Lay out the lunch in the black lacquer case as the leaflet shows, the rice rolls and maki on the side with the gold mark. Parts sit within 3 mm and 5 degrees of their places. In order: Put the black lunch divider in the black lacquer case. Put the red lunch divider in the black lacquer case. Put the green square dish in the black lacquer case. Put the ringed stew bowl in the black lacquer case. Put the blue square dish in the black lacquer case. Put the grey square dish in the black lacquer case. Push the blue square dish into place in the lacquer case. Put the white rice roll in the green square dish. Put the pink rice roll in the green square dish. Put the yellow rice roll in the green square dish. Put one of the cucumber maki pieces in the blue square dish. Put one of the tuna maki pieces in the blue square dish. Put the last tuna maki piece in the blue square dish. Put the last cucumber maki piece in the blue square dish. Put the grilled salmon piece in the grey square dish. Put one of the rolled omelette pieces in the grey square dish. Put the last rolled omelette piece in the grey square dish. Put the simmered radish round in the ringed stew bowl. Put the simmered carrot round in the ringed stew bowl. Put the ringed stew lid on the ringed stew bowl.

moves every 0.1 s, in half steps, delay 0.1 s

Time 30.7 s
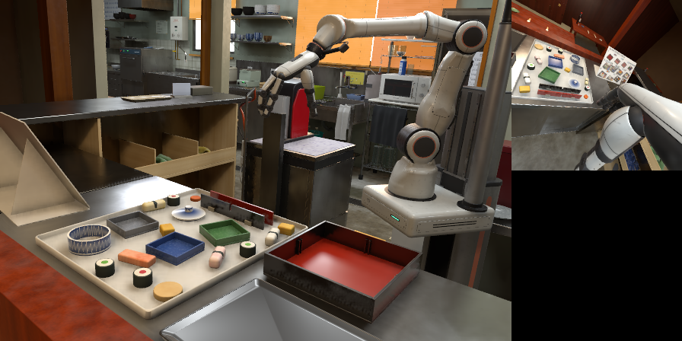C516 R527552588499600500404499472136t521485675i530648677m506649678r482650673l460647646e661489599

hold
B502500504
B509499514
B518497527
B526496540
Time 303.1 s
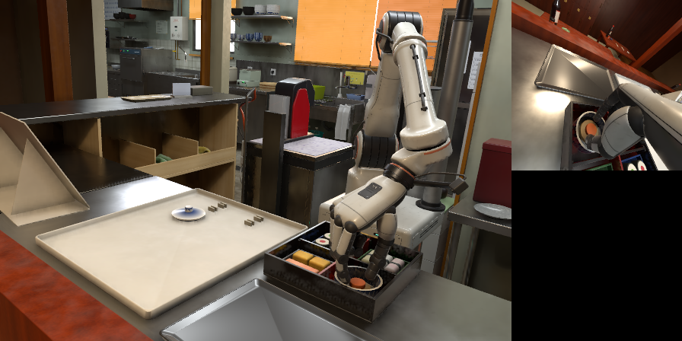C516 R554608438500600499406500465020t521538676i521596678m509563603r486559590l469557581e591490543

R499460503r500499502l500500502
R499446503m500499502
R499448503r500499502l501499501
R499464503r500499502l501499501
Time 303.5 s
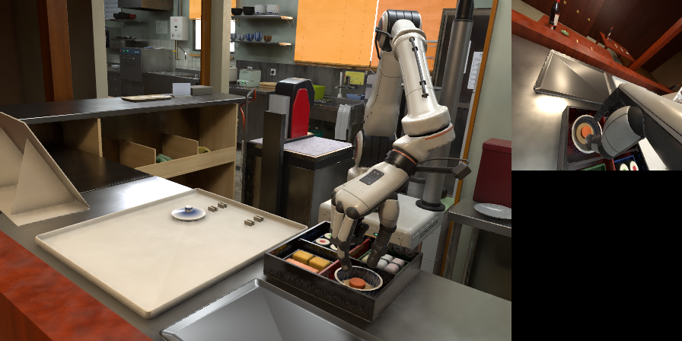C516 R554600438500600498406499465019t521538676i521596678m509562605r486558592l469556583e592489547

R499484503l501499501
hold
hold
hold
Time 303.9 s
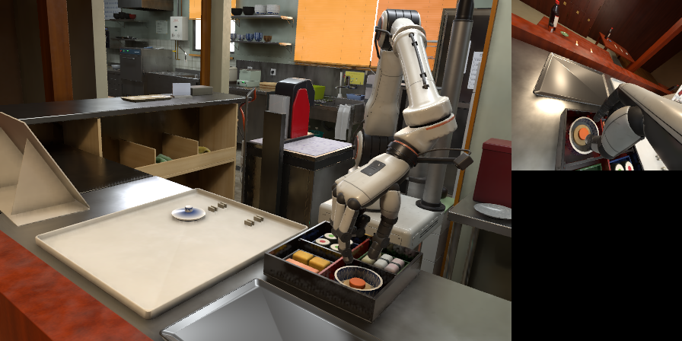C516 R554597438500600499406499465019t521538676i521596678m509562605r486557594l470555584e592489549

hold
Rt500494502i500507502m499500506
Rt499478504i502521503m498503528
Rt500462502i506539501m497533559
Rt500458497i509537498m499576562
Rt501469495i506525497m501572539
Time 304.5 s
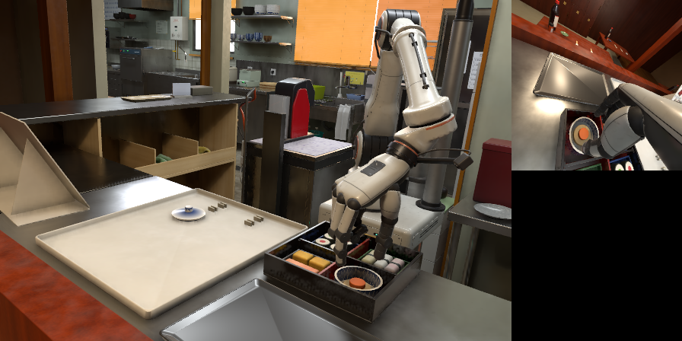C516 R554597438500600499406499465057t521516680i524620682m507567640r486557594l470555584e592489549

Ri506514497m503547511
Ri504507498m502521500
hold
hold
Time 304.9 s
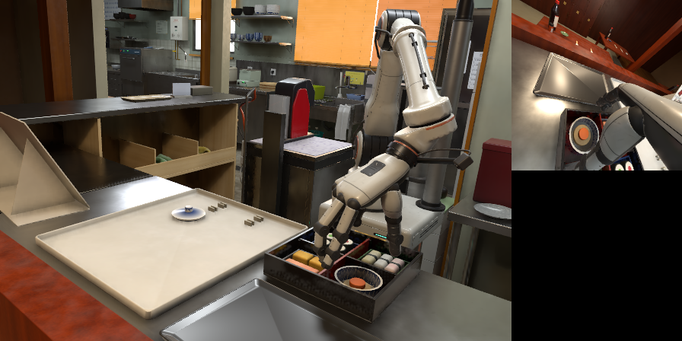C516 R554597438500600499406499465136t522485675i533647678m509644679r486557594l470555584e592489549

R481496519500498500500t500509501i500497500m500495500
R461496539500496500500t500515501i500492500m500488500
R444494557500496500500t499515501i500492499m500488500
R433492566500496500500t499512500m500488500
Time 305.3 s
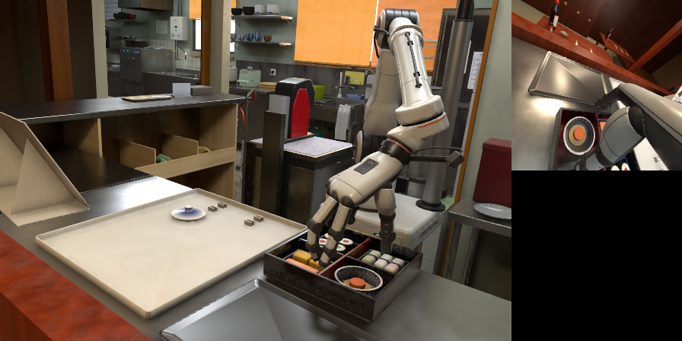C516 R550597442500600499407500463126t522494677i533640680m509642678r486557594l470555584e591488552

R425492573500494500500t500513500i500493499m500488500
R423492577500494500500t500513500i500489500m500488500
R423492577501496502500t500512500i500487500m500488500
R421494578501496502500t500510500i500488500m500488500
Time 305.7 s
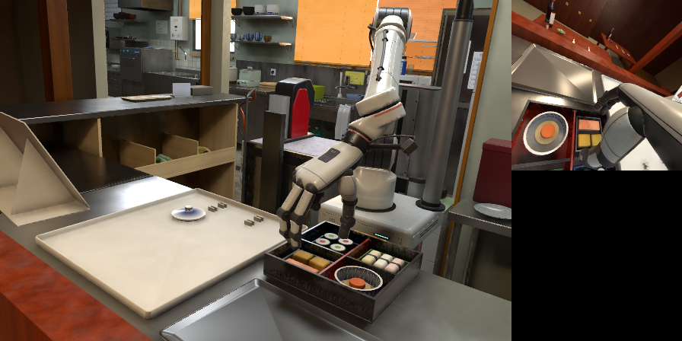C516 R534595456501600499409500459095t521511677i533629678m509626678r486557594l470555584e591486564

R423496577501494502500t500509500i500488500m500488500
R425496576501494502500t500509500i500488500m500488500
R423496577501496502500t500508500i500488500m500488500
R423500577501496502500t500509500i500488500m500488500
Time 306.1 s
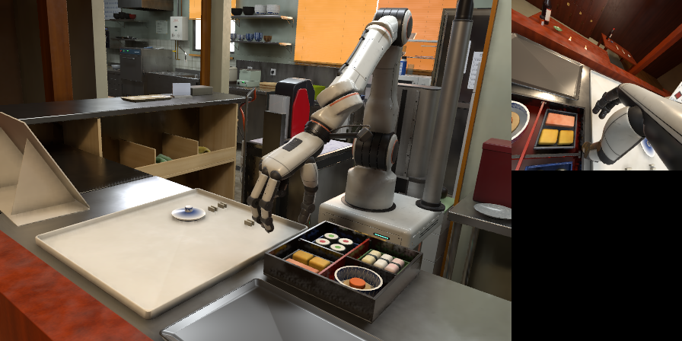C516 R515594475501600499411500454063t521525677i533610678m509608678r486557594l470555584e595486572

R424502574501494502500t500509500i500488500m500488500
R425502573501494502500t500509500i500488500m500495500
R424504574501496502500t500508500i500495500m500495500
R424506574501496502500t500503500i500496500
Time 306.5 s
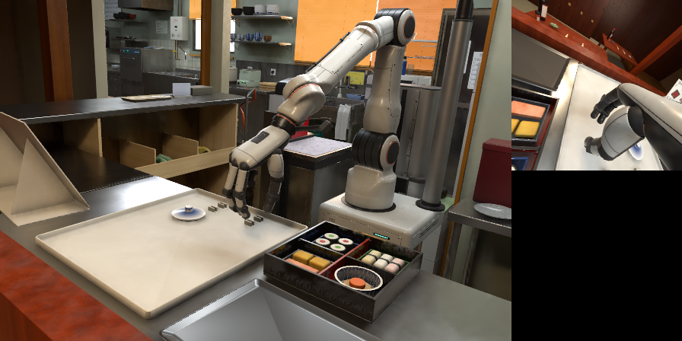C516 R500595489501600499413500451041t521534677i533597678m509596678r486557594l470555584e595486572

R422508575501494502500t500499500i500499500m500499500
R424510574501494502500t500503499i500496499m500498499r500500498l500501499
R422510575501494502500t500502500i501500500m500499500r500500499l501500500
R424512574501494502500t500503500i500499500m500498500
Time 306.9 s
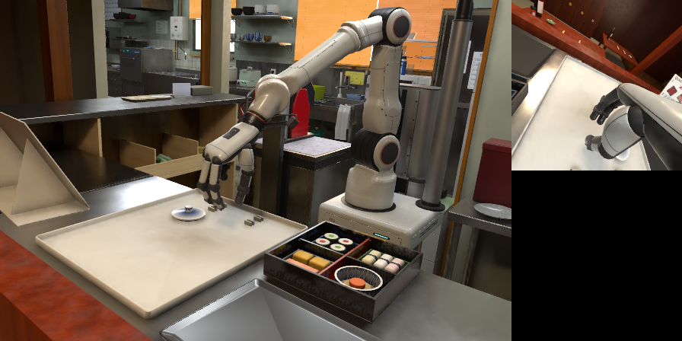C516 R482597505501600499415500447035t521537677i533593678m509594678r486557594l470555584e590486569

R424512574501494502500t500504499i500499500m500498499r500501496l500500497
R427512572501494502500t500501500i500501500m500501500r500500501l500500501
R431512567500494504500t500499500i500501500m500501500
R439510560500496504500
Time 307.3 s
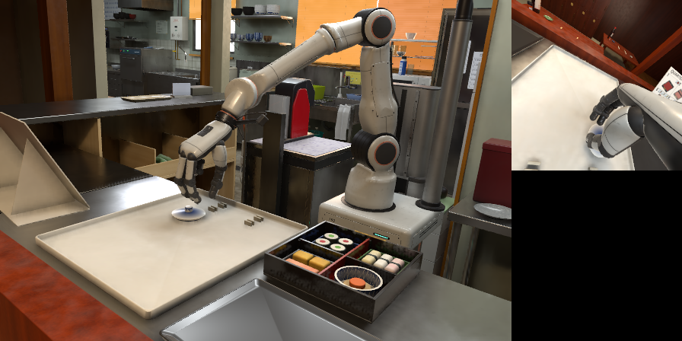C516 R465600521501600499418501443029t522542676i534592678m509592677r486558591l470556582e578487567

R453506546501498502500
R470504531501498502500
R485502517
hold
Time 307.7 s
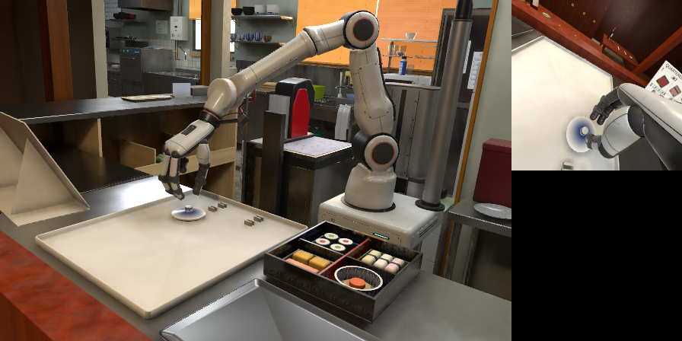C516 R454602532500600499419500441032t521540676i534593678m509593678r486557594l470555585e569489567

hold
hold
hold
hold
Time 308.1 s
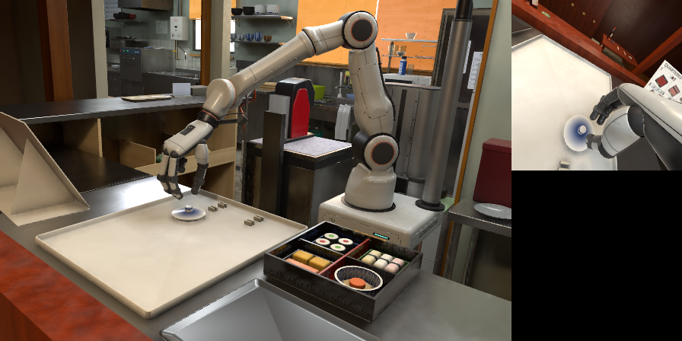C516 R453602533500600500419500441032t521540676i534593678m509593678r486557594l470555585e568490567

R503498498
hold
hold
R503500501
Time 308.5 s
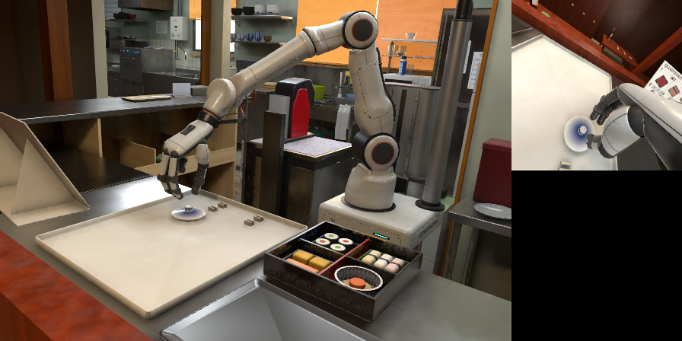C516 R454602532500600500419500441032t521540676i534593678m509593678r486557594l470555585e568489567

hold
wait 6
R506512491
R511526484
R508532486
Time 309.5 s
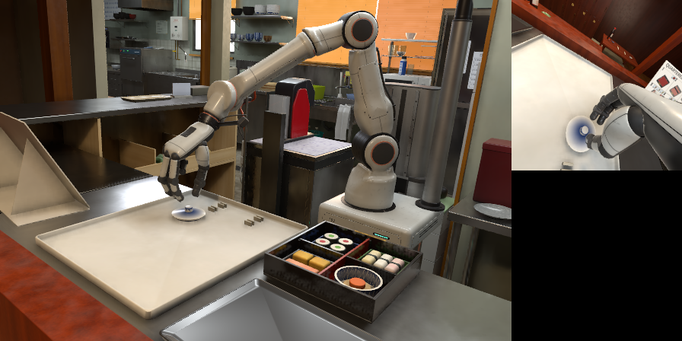C516 R454604531500600500419500441032t521540676i534593678m509593678r486557594l470555585e568490567

R505528492
R503526498
R503526501
R501516502
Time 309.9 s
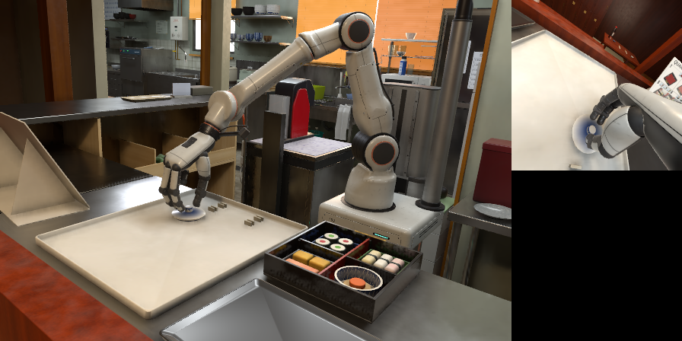C516 R455611530500600500419500441032t521540676i534593678m509593678r486557594l470555585e565491566

hold
hold
Rt500502500i500498500m500498500
Rt500508500i500492500m500492500
Rt500511500i500489500m500489500
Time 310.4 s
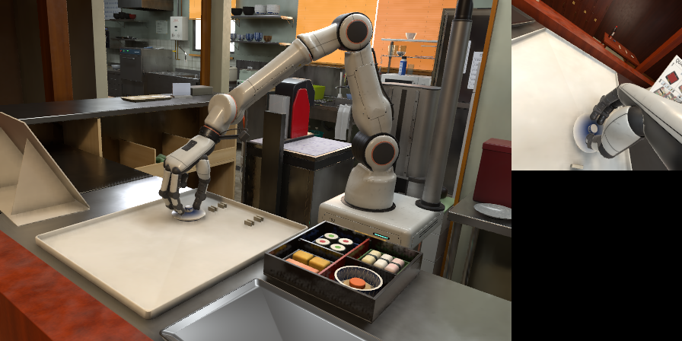C516 R455612530500600500419500441029t522541676i534592678m509592678r486557594l470555585e564491566

Rt500504500i500496500m500498500
Rt500503499m500501499r500500498l500500498
Rt501505498i499500499m500501499r500500496l501500496
Rr500500496l501501496
